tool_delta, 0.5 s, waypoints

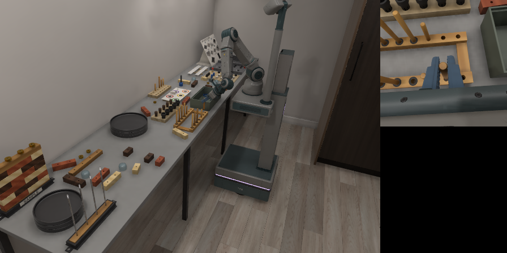R 124 844 1857, -65 70 29, 40 0 92, 11. Base. Camera 980, 2 50 87, 100 -3 0

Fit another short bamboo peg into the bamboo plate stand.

R473500527500500500489 B500500500
